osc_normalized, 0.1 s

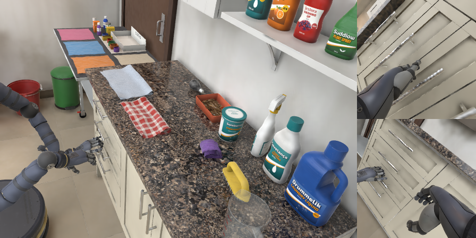R 456 -262 516, 32 12 -94, 88 32 34, 57, tips 15 11 124, 21 83 125, 4 83 125, -13 83 121, -28 85 109. L 608 24 321, 85 -1 -53, -53 1 -85, 0, tips 64 -96 80, 23 -80 105, 5 -84 111, -13 -79 106, -36 -114 95. Base. Camera 269 -1289 1509, 45 69 -56, 87 -47 12

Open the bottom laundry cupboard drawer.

[0.000, 0.000, 0.000, 0.000, 0.000, 0.000, -0.18, 0.000, 0.000, 0.000, 0.000, 0.000, 0.000, 0.000, 0.000, 0.000, 0.000, 0.000, 0.000, 0.000, 0.000, 0.000, -0.058, 0.000, 0.002, -0.003, -0.035, 0.000, 1.00, 0.000, 0.000, 0.000, 0.000, 0.000, 0.000, 0.000, 0.000, 0.000, 0.000, 0.000, 0.000, 0.000, 0.000, 0.000, 0.000, 0.000, 0.000]
